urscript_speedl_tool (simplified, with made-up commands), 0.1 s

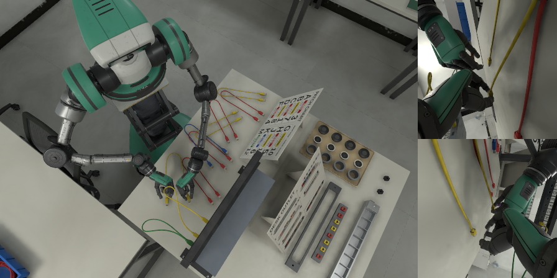R -209 1265 198, 2 58 -81, 100 -1 2, 16, tips 15 25 124, 15 69 125, 6 43 74, -10 40 66, -21 39 60. L -100 1266 193, 24 58 -78, 96 0 29, 2, tips 16 -36 124, 16 -60 126, 7 -45 63, -10 -42 56, -22 -42 51. Base. Camera 1310, 0 93 36, 100 0 0

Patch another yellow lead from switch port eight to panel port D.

right: speedl(in_tool([0.012, -0.005, 0.035, -0.14, 0.00, -0.10]), a=5)
right: rq_move(215)
right: set_thumb([0.000, 0.000, 0.000])
right: set_index([0.000, 0.000, 0.000])
right: set_middle([0.000, 0.000, 0.000])
right: set_ring([0.000, 0.000, 0.000])
right: set_little([0.000, 0.000, 0.000])
left: speedl(in_tool([0.000, 0.000, 0.000, 0.00, 0.00, 0.00]), a=5)
left: rq_move(255)
left: set_thumb([-0.012, 0.000, -0.002])
left: set_index([0.000, 0.000, 0.000])
left: set_middle([0.000, 0.000, 0.000])
left: set_ring([-0.002, -0.012, -0.001])
left: set_little([0.000, 0.000, 0.000])
set_base([0.000, 0.000, 0.00])
